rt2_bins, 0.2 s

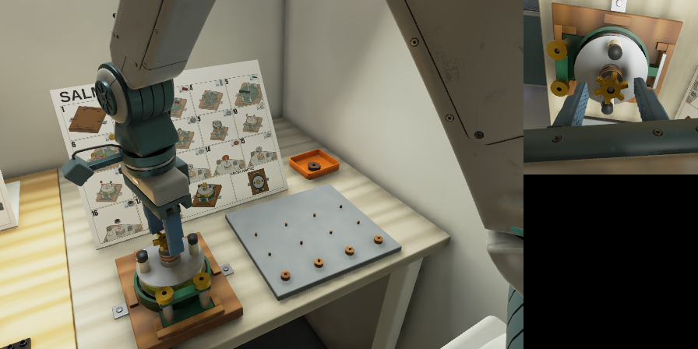R 485 180 901, -1 -1 -100, 98 19 -1, 53. Base. Camera 53 256 1268, 74 -41 -53, -49 -87 -1

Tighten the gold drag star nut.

0 128 128 128 129 128 213 133 128 128 128
